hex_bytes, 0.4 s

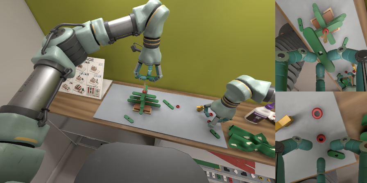R 381 524 292, 0 100 0, 34 0 -94, 37, tips 0 -27 133, 23 13 133, -23 13 132. L 46 327 392, -2 100 -7, 24 7 97, 20, tips 0 21 132, 13 -10 131, -14 -10 131. Base. Camera 566, 0 72 69, 100 0 0

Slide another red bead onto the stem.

800800800800800800BCB80080080080080080080080080082C88A8AB8808F87E9F62800800800800800800800800800800800800
